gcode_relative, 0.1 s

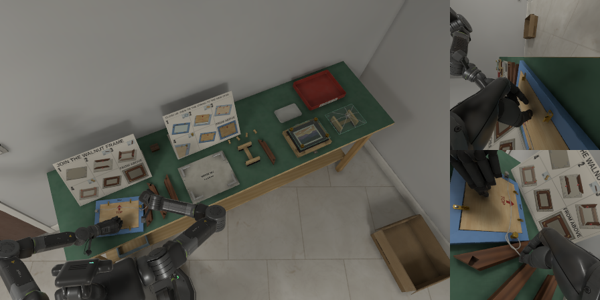R 408 -239 38, 6 -13 -99, 83 55 -2, 0, tips 15 43 125, 17 52 126, 6 45 63, -10 42 56, -22 42 51. L 386 -44 27, 58 -30 -76, 46 89 0, 5, tips 15 -32 124, 15 -61 126, 6 -44 74, -10 -40 66, -21 -39 59. Base. Camera -244 -359 1709, 41 -21 -89, -43 -90 1

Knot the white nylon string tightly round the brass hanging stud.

T1 G91 G1 X-2.0 Y-1.7 Z-0.2 A0.1 B0.9 C-0.3 S0.4
T2 G91 G1 X0.0 Y0.0 Z0.0 A0.0 B0.0 C0.0 S9.4
